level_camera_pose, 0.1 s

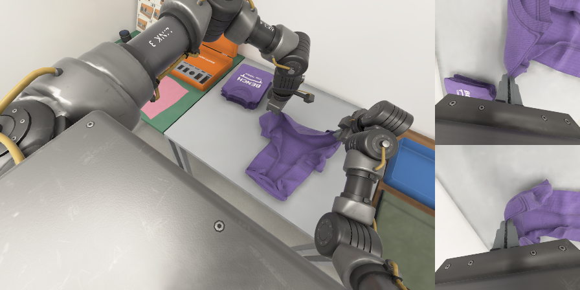R 429 561 385, 6 91 42, -56 38 -74, 2. L 234 572 501, 15 96 22, -58 27 -77, 2. Base. Camera 717, 0 86 52, 100 0 0
R607640346506591542444538426002 L558643375515596522442527423002 B500500500

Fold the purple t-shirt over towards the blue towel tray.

R610647349505592538443534425000 L560649378513597519441523422000
